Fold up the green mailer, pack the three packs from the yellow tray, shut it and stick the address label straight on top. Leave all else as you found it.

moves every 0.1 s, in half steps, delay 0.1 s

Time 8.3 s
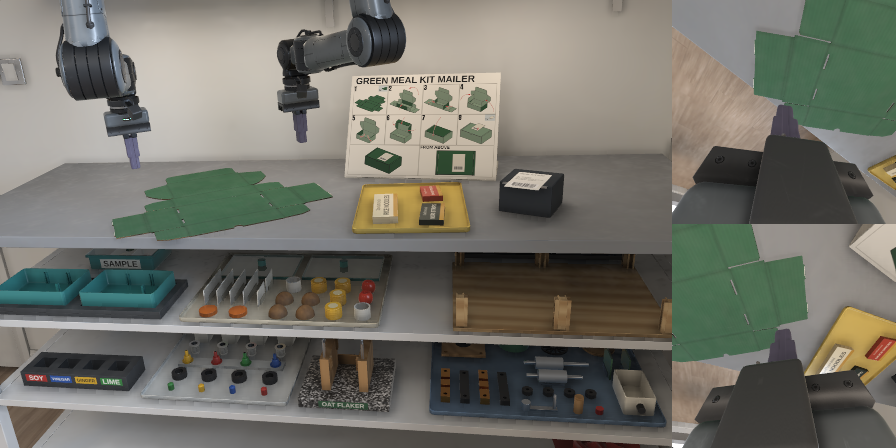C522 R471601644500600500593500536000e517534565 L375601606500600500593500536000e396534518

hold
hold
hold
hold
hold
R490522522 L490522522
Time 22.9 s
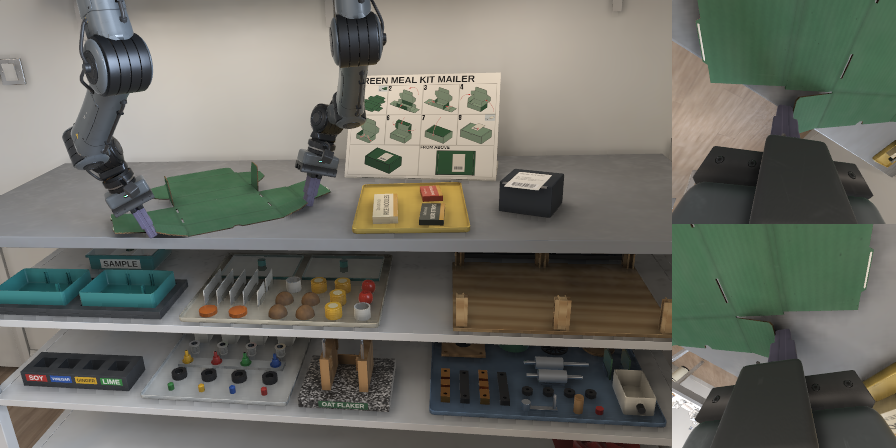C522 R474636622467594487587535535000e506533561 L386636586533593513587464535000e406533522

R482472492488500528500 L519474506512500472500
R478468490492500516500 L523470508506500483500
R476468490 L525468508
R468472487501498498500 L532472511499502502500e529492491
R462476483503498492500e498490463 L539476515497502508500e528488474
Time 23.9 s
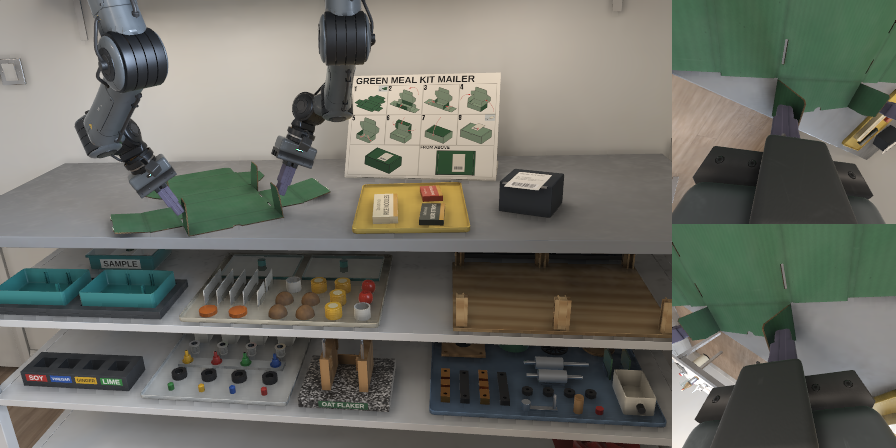C522 R456626615460590484584543534000e502531556 L403626593540590516584457534000e412531520

R463532485507500486500 L538534517494500517500
R472538488506500489500 L528538510496500511500
R484538492503500492500 L517536506498500506500
R493524496 L508524503
hold
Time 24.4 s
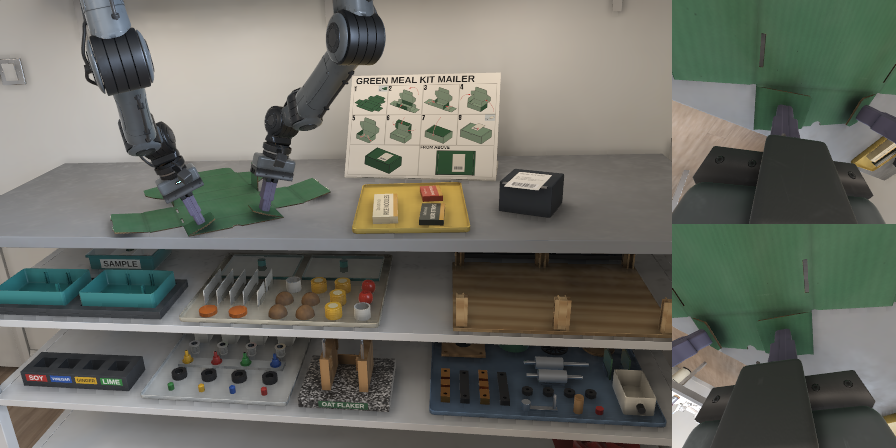C522 R448634612471595488588532536000e507532559 L411634597530595511588468535000e407532518

hold
hold
R502496501500500500500 L499498497499500502500
R517470506503500492500 L484470492497500508500
R535444514506498487500 L467444485495502513500
R547446518508486494500 L467454486498514512500
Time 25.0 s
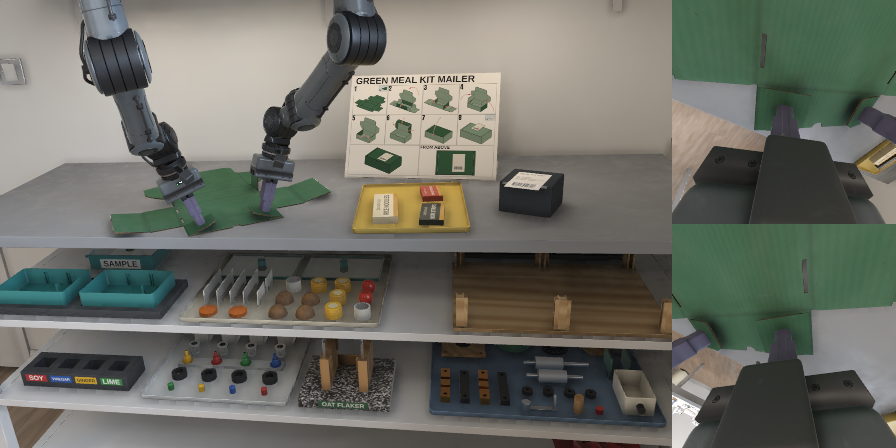C522 R449633612474596489589528536000e509532558 L411633597526596510589472536000e407531516

R550460521509472503500 L476478490502530507500
R540466526510464508500 L479490493502536505500
R519466525510464508500 L482492492502538507500
R493464527510464508500 L482490492502538507500
R472462526509464510500 L479490493502536505500
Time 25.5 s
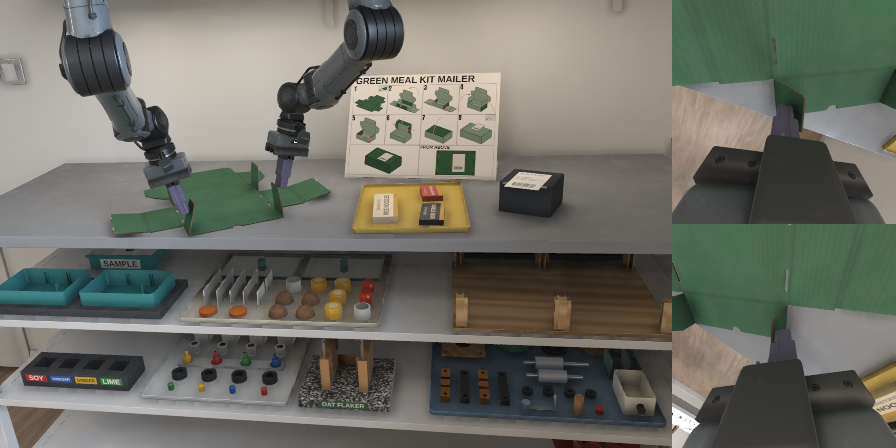C522 R459621618475596492577525559000e516530555 L404626593520598505597480511000e399531512

R459468526509466510500 L479490493502536505500
R449478525510466508500 L480490491502538505500
R444492521510464508500 L482490492502538505500
R440504520510464508500 L485490495502536505540
R440512520510466508500 L491486495502536507540
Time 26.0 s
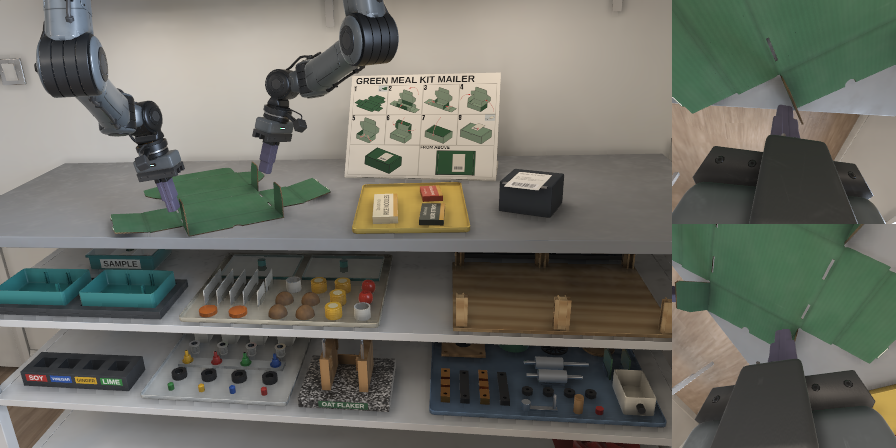C522 R447614625470595492551523583000e513533564 L398623591516599501596485476000e390531510

R439514519510466508500 L495482496502536507540
R437514519509466510500 L499482497502536505540
R439514519509466510500 L503482499502538505540
R439514517510464508500 L502480501502538505540
R437516517510464508500 L504480501502536505540
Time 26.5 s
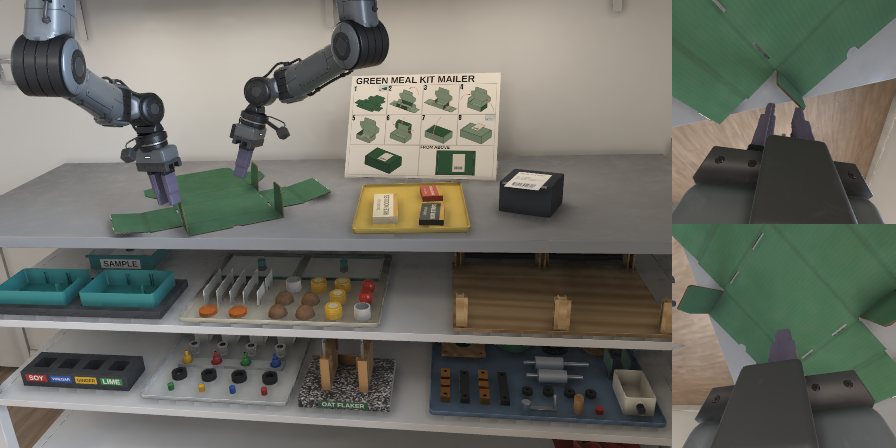C522 R432617630466593491522518596000e509537580 L397619590511599499584491447026e380530510

R438518515510466508500 L506484502502536505535
R439520511510466508500 L508488501502536507500
R442526503509466510500 L513494505502536507500
R444532498509466510500 L516502508501536504500
R447534495510466508500 L516506508501538504500
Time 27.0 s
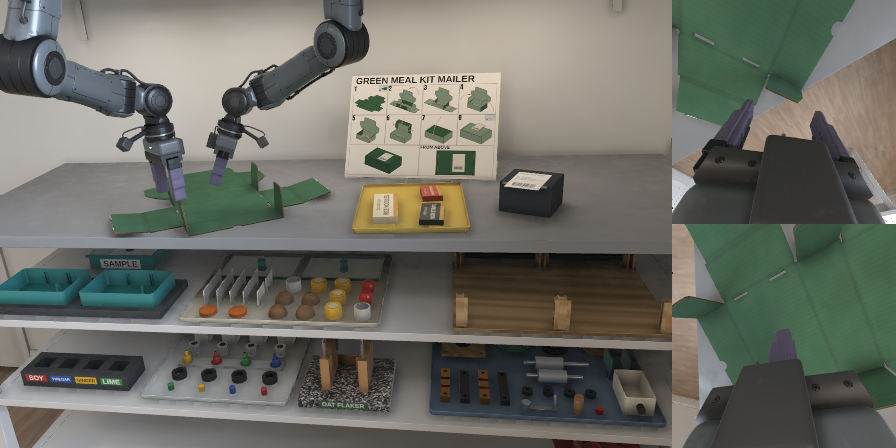C522 R415623633463592487488509599000e500536597 L399615591504600499561497421083e371530513

R449532493510468508500 L516504508502534505500
R469520498507480504500 L509502503501520503500
hold
R503500499 L503500499500502500500
hold
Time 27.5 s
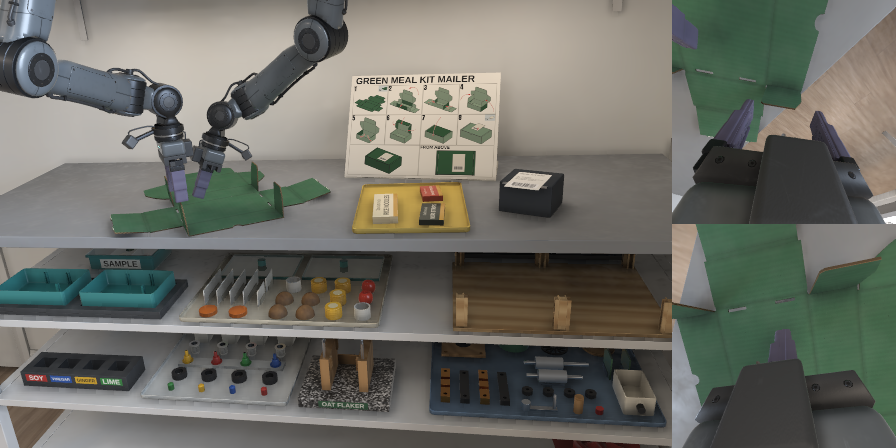C522 R403630632461591485463500593000e490534606 L402616592500600500538500407083e365530519

hold
R498518506 L498528506
R497536508 L496554507
R497532503 L494556506
R501522496 L497546503
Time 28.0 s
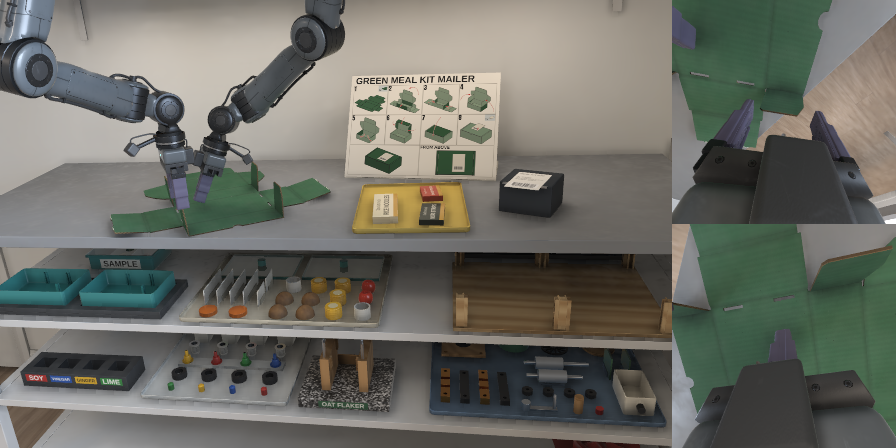C522 R403634633461591484463500593000e487533608 L402622593500600500537500407083e363530523

R504514493 L497528508
L495510513
L497498514
L497492516
L495482521
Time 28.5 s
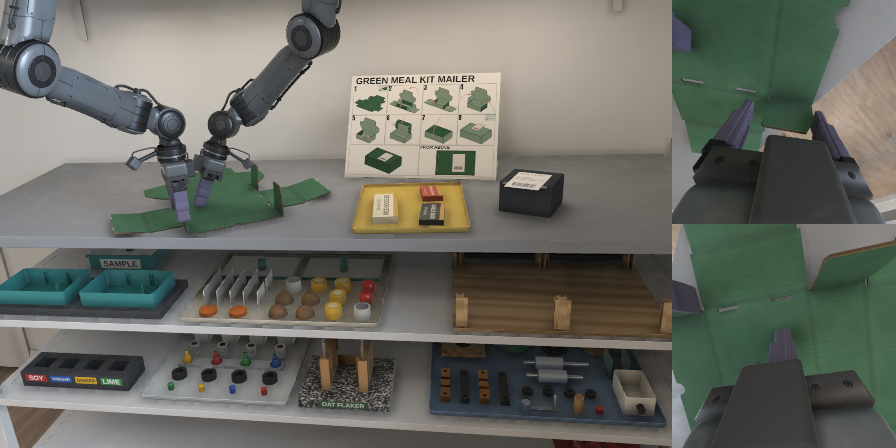C522 R403636633460591485463499593000e486532608 L401628595500600499537499407083e363531527

L493476525
L492474529
L489476532
L488478536
L484480541
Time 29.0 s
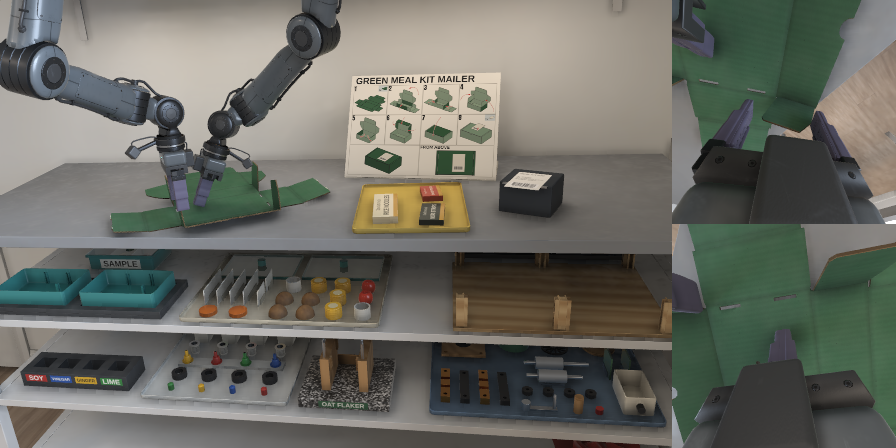C522 R403636633460591485463499593000e486532608 L400623600500600499537498407084e366533528

L481484542
L481488542
L484494541
L484500541
L482506540
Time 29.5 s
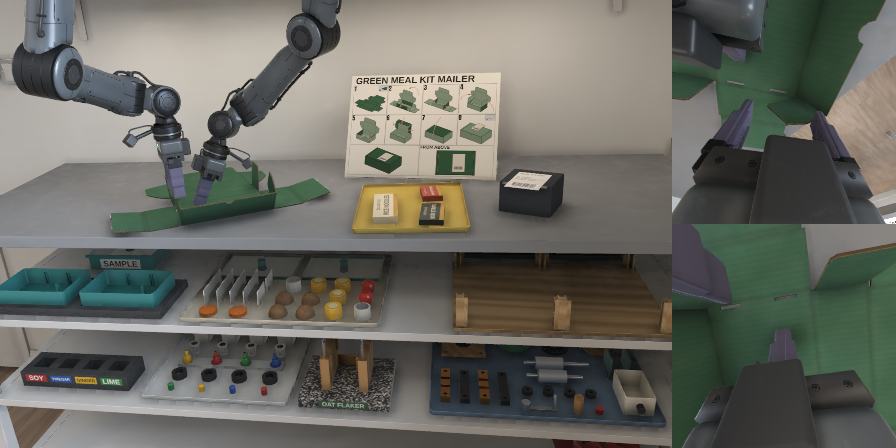C522 R403636633460591485463499593000e486532608 L396619610500600498537498407084e371535534

L483510537
L486516529
L489518520
L493514508
R504508493498500499540 L497512501
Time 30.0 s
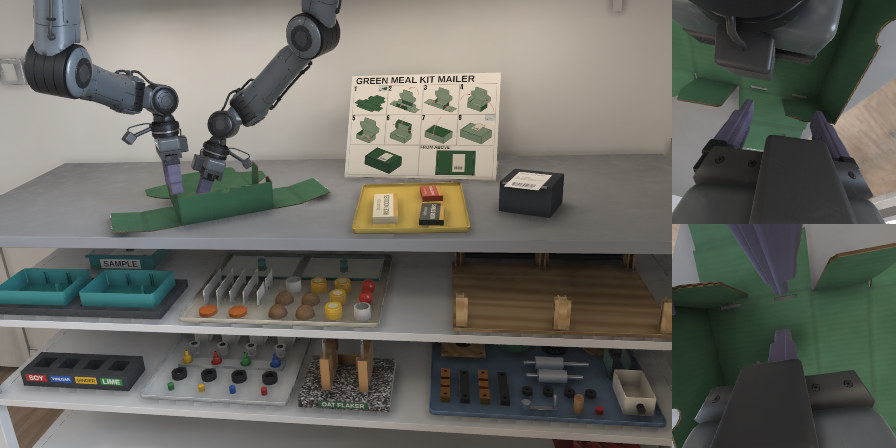C522 R403636633460591485463499593000e486532608 L393620620500600499537499407082e371535542

R504500495498500499540 L499510497
R506484496498500499540
R518450489500500500540
R534422480500500500540
R544418464500500500540e576518439
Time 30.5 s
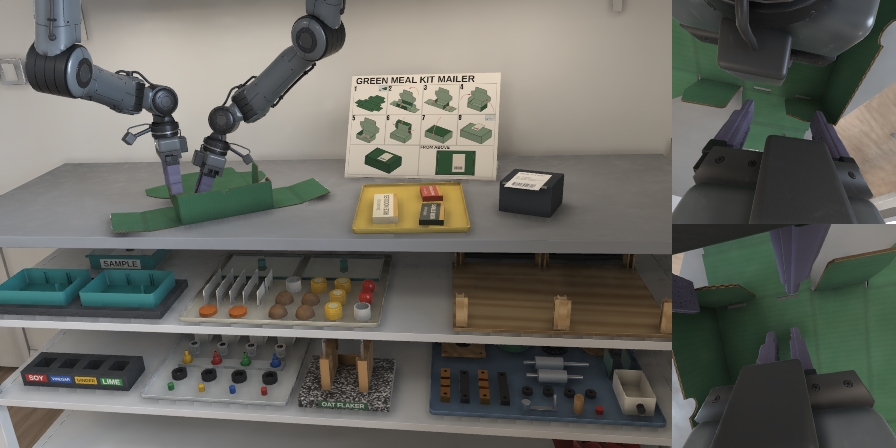C522 R404631632460591485463500593027e491534606 L392620621500600499537499407083e371535543

R543428455500500500540
R544448439498500499532
R540468431
R525484451
R508496482500500500500
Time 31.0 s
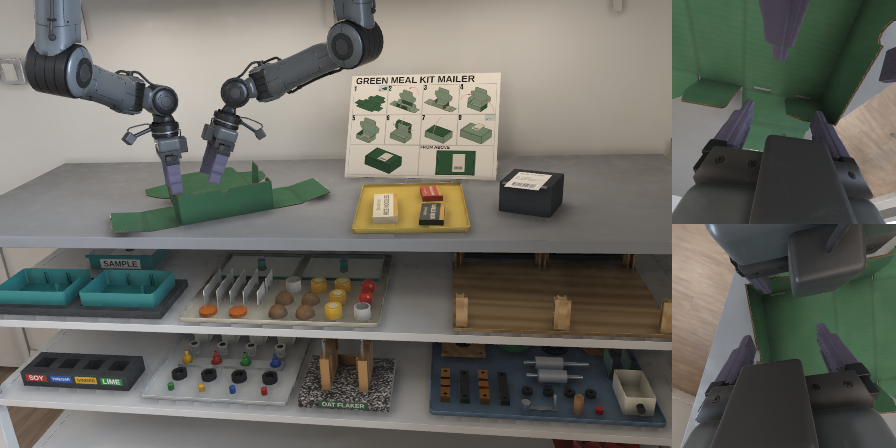C522 R415615621461591485463500593088e509537589 L392620621500600499537499407082e371535543

hold
R501500498
hold
R496508501500502500500
R491520501500504500500
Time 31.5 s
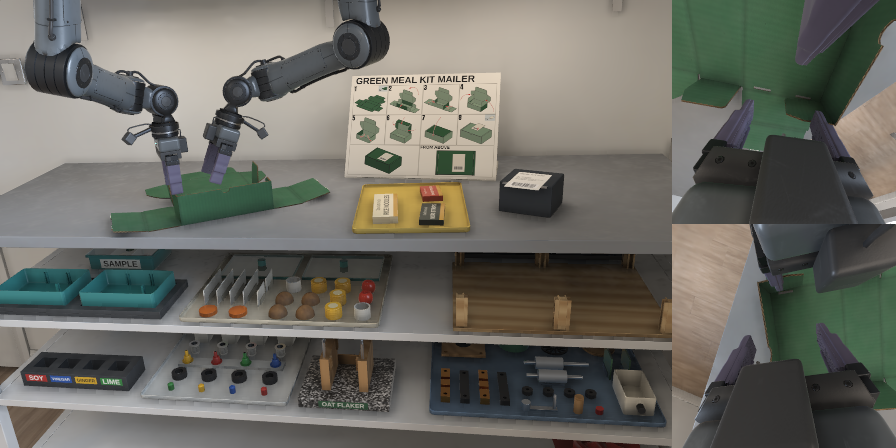C522 R416613617461591485463500593088e511537588 L392620621500600499537499407082e371535543

R485546501500504500500
R480570502
R482578502
R488572504
R494552504
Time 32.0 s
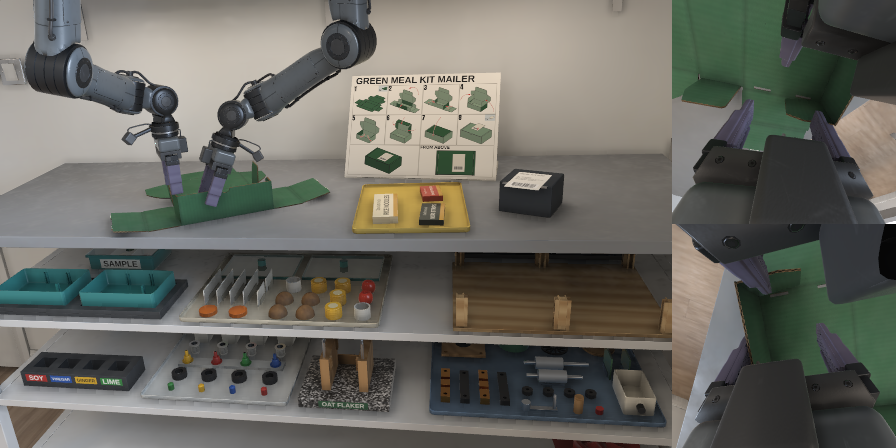C522 R412629618460591485465500594088e505537593 L392620621500600499537499407082e371535543

R498530506
R502520501
R503518497 L499504497
R502512494 L489488515502504501500
L476470538502506501500
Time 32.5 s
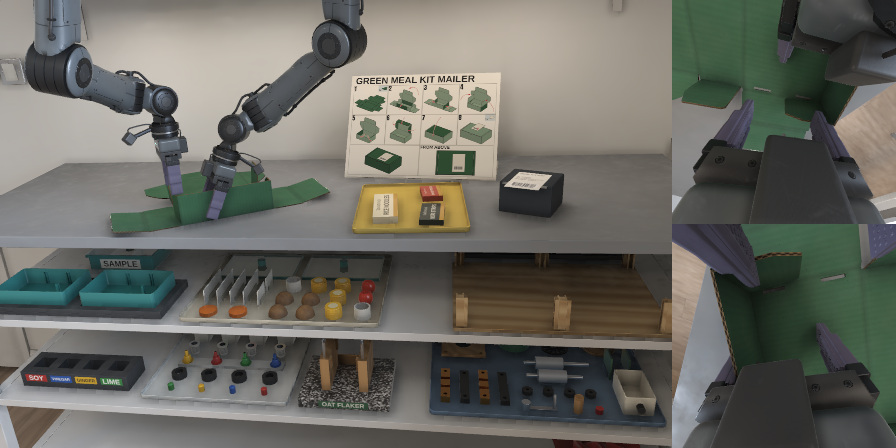C522 R411636618461591485465500594088e500536596 L392620621500600499537499407083e371535543

L468468563
L469482572
L468494576
L469506572
L476524559
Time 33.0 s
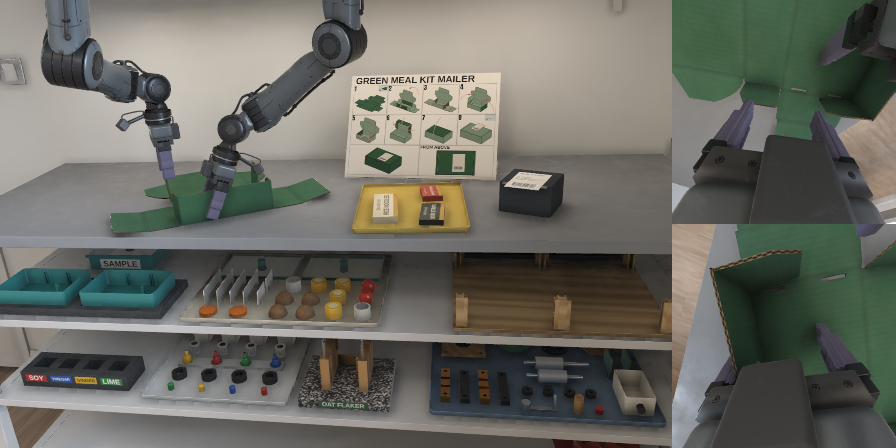C522 R412636618461591486465500594088e500536596 L384615639500600500535500406083e372534557

L483540543
L490554524
L495558509
L500540494
L503514484
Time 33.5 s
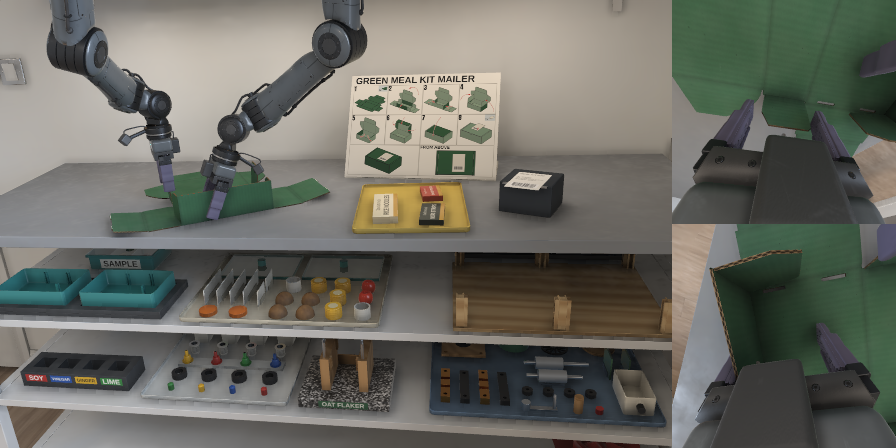C522 R412636618461591486465500594088e500536596 L381628647500600499535499406083e370529572

L506502481
L506500483
L504494489
L505492485
L510486482
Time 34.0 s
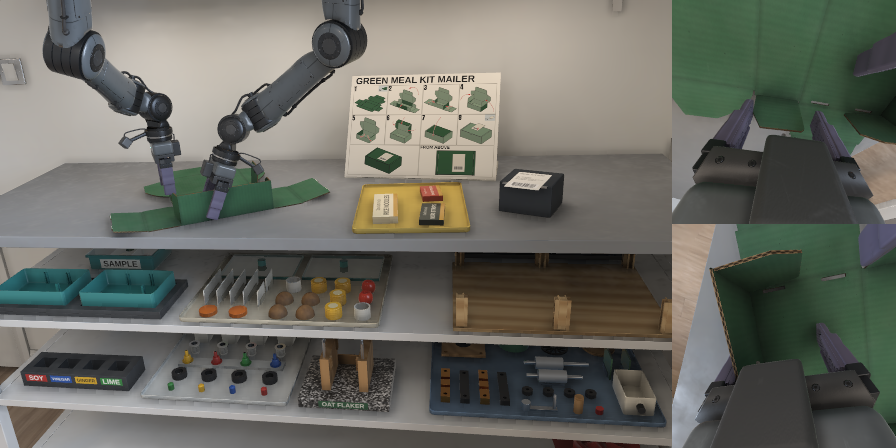C522 R412636618461591486465500594088e500536596 L382627644500600501535501406083e369530569

L514482477
L514482471
L514484467
L515486463
L515492456
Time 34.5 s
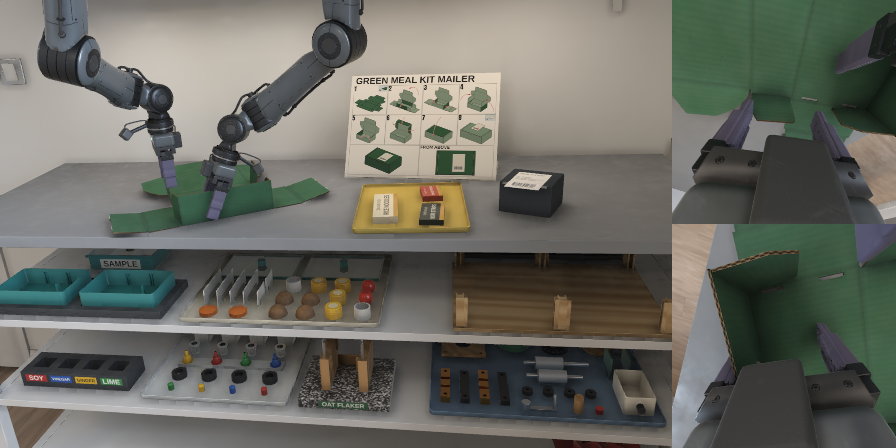C522 R412636618461591485465500594089e500536596 L384621641499600502535502406084e369532562

L516496453
L518502447
L519508445
L519514445
L519522445
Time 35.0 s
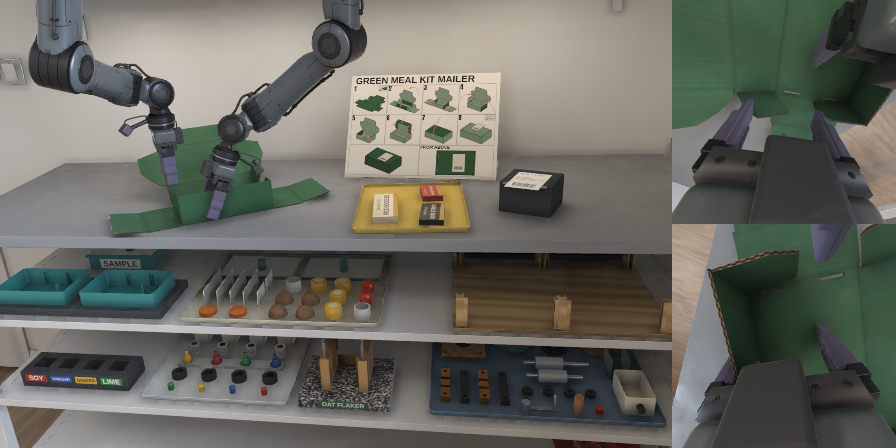C522 R412636618461591485465500594089e500536596 L388617633499600504535504406084e369534551

L516526446
L516532448
L514536454489500496496
L508536463
L504534476
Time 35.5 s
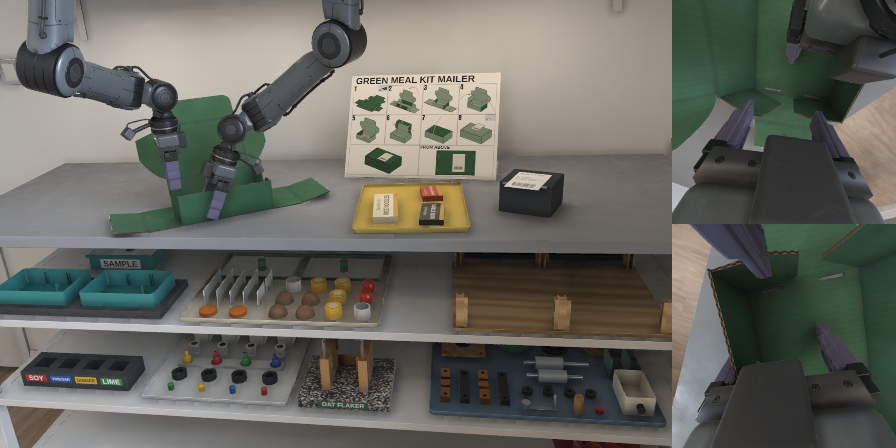C522 R412636618461591485465500594089e500536596 L392617622498600504535505406082e368534543

L501530485
hold
hold
hold
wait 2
L495502496491498495505
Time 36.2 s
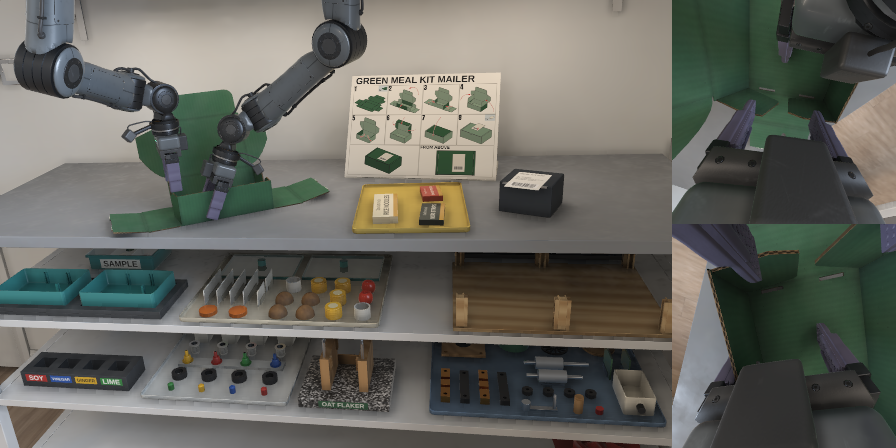C522 R412636618461591486465500594089e500536596 L392618621498600504535504406078e368534541

L492478504491496495500
R501508498 L485464525
L481464538
L485478531
hold
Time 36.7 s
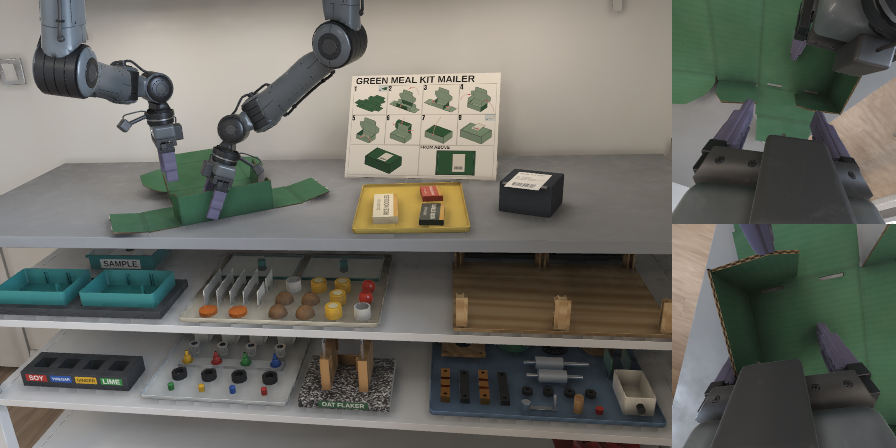C522 R412636618461591486465500594089e500537596 L389612626500600501537500407083e375536545

hold
hold
hold
hold
R501510498 L486508535500500500511e494496530
R501512498 L472518569500498500500e484490564
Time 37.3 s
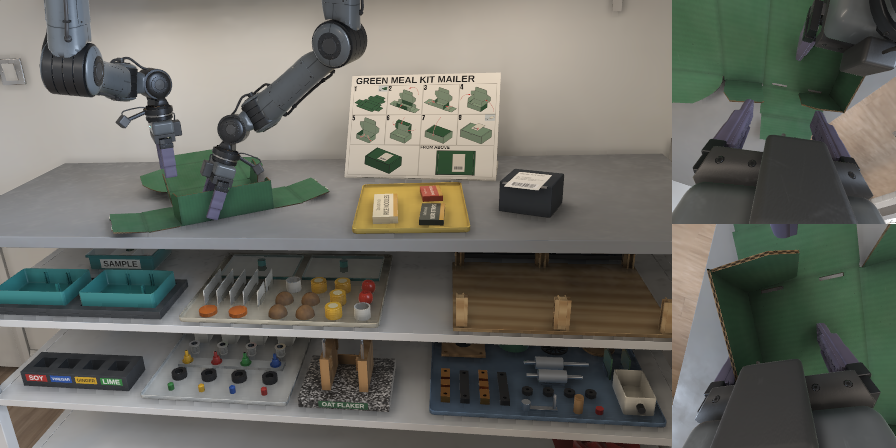C522 R412636618461591486465500594089e500536596 L389611627500600500537499407083e376536546

L471528573e477486573
L476538551
L485546533
L490548518502500501493
L496534505
